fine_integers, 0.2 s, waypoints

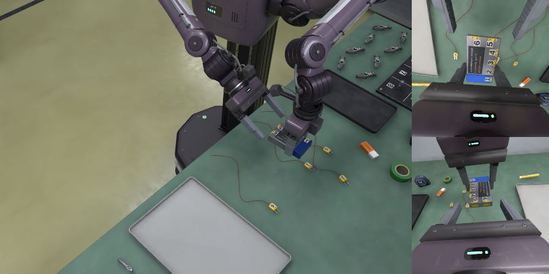R 451 336 180, 10 86 -50, 99 -12 0, 92. L 462 419 165, 0 -2 -100, -99 12 -1, 60. Camera 1217 589 1059, -55 -33 -77, -53 85 2
45093,33553,18031,-16989,-15009,-9715,9200,46156,41853,16491,20783,-23460,245,5982

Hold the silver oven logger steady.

45317,35201,17113,-17011,-15093,-9753,8100,46192,41898,16510,20776,-23448,269,3881
